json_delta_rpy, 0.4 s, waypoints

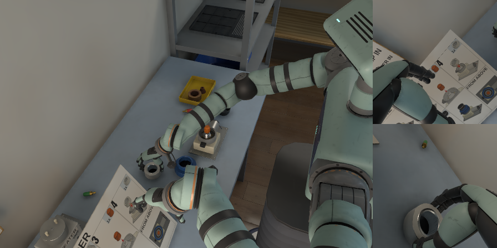R 577 50 28, 0 -1 -100, 98 21 0, 54, tips 13 5 105, 20 71 105, 5 72 105. L 382 326 308, 0 0 -100, -100 0 0, 81, tips 13 10 103, 18 -89 104, 3 -90 105. Base. Camera 168 637 990, 28 -63 -73, -93 -37 -4

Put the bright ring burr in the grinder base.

{"right": {"position": {"x": -0.2, "y": -0.6, "z": 4.3}, "grip": 0.47, "thumb": {"thumb_x": 1.0, "thumb_y": 21.4, "thumb_z": -2.0}, "index": {"index_x": -0.9, "index_y": -11.4, "index_z": -1.0}, "middle": {"middle_x": 0.0, "middle_y": -10.5, "middle_z": -2.0}}, "left": {"position": {"x": -0.1, "y": 0.2, "z": 0.0}}}
